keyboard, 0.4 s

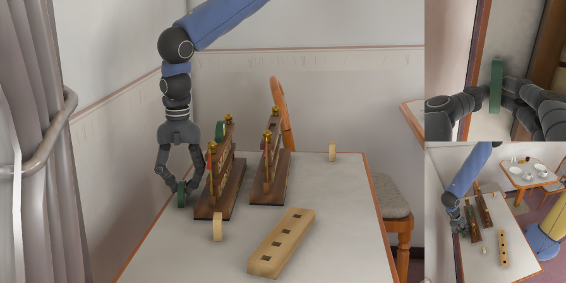R -102 494 1242, -1 100 1, 100 1 -5, 13, tips 0 -18 178, 15 17 179, -15 17 179. Base. Camera 541, -1 29 96, 100 5 0

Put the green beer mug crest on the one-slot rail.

> r5 s1 x13 thumb 0 12 -7 index 0 -10 -5 middle 0 -10 -5
